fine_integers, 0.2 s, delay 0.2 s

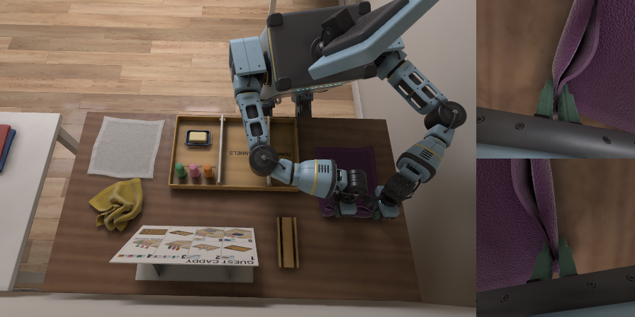R 581 15 28, 23 -5 -97, 95 -19 24, 10. L 616 155 28, 23 -4 -97, -95 19 -23, 8. Base. Camera 764 -419 1157, -38 8 -92, 18 98 1
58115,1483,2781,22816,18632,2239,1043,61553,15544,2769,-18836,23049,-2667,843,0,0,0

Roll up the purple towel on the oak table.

59811,1120,3463,21064,17319,4298,507,63328,15223,3468,-17585,21518,-5230,447,13,10,-1
